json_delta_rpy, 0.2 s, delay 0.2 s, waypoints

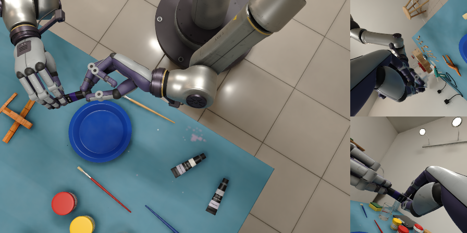R 744 36 938, 36 79 -50, 35 38 85, 2, tips 17 40 137, 23 59 139, 5 58 138, -12 55 133. L 688 78 943, 90 -42 -7, 43 90 9, 6, tips 16 -37 137, 23 -61 137, 6 -59 138, -11 -28 71. Camera 716 345 1683, -13 -10 -99, -61 79 0

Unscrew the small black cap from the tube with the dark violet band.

{"right": {"position": {"x": 0.7, "y": -0.9, "z": -0.4}, "rotation": {"roll": 0.1, "pitch": -0.3, "yaw": -0.3}, "grip": 0.00, "thumb": {"thumb_x": 0.3, "thumb_y": 23.9, "thumb_z": -9.2}, "index": {"index_x": -1.2, "index_y": -19.5, "index_z": -8.7}, "middle": {"middle_x": 0.0, "middle_y": -3.7, "middle_z": -2.2}, "ring": {"ring_x": 1.0, "ring_y": -8.5, "ring_z": -4.5}}, "left": {"position": {"x": -0.4, "y": -2.8, "z": 2.0}, "rotation": {"roll": -5.6, "pitch": 5.0, "yaw": 0.7}, "grip": 0.00, "thumb": {"thumb_x": 8.3, "thumb_y": -27.7, "thumb_z": -11.1}, "index": {"index_x": -1.0, "index_y": 13.5, "index_z": -5.5}, "middle": {"middle_x": 0.0, "middle_y": 13.5, "middle_z": -7.5}, "ring": {"ring_x": 0.2, "ring_y": 0.5, "ring_z": 0.7}}}
